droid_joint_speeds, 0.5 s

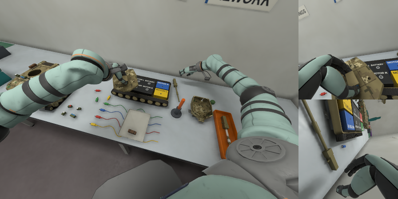R joints 45 73 -33 57 133 -60 -84, 607 -523 866, 47 -22 -86, 42 91 0, 34, tips 12 16 105, 18 63 106, 4 63 106. L joints 82 32 -53 107 71 -92 115, 522 -75 1012, 3 -46 -89, -99 9 -8, 33, tips 12 -16 104, 18 -61 105, 3 -62 105. Torso joints 207. Base. Head -22 43. Camera 159 -32 1321, 55 -27 -79, -37 -93 6

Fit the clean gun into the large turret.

[0.00, 0.00, 0.00, 0.00, 0.00, 0.00, 0.00, 0.58, 0.000, 0.000, 0.000, 0.000, 0.000, 0.000, 0.000, 0.000, 0.000, 0.00, 0.00, 0.00, 0.00, 0.00, 0.00, 0.00, 0.78, 0.000, 0.000, 0.000, 0.000, 0.000, 0.000, 0.000, 0.000, 0.000, 0.000, 0.001, 0.011, 0.149, 0.00, 0.00]
